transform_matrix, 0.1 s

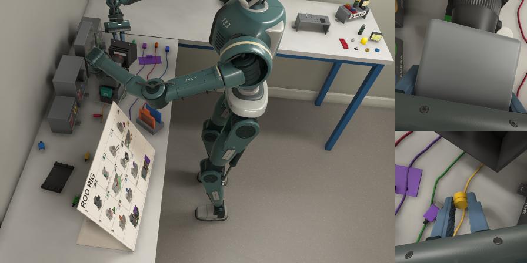R 563 -225 65, -18 51 -84, 81 56 17, 19. L 562 25 102, -8 -45 -89, -99 17 0, 82. Base. Camera 244 1196 1226, -5 -63 -77, -99 -5 10
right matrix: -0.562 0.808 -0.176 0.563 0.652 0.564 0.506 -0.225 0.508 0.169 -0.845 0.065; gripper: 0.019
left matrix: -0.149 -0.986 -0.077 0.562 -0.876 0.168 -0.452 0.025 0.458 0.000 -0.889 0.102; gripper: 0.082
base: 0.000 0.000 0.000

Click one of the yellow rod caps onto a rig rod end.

right matrix: -0.347 0.925 -0.156 0.560 0.654 0.358 0.667 -0.214 0.673 0.130 -0.729 0.058; gripper: 0.001
left matrix: -0.150 -0.986 -0.078 0.562 -0.876 0.169 -0.451 0.025 0.458 0.001 -0.889 0.096; gripper: 0.069
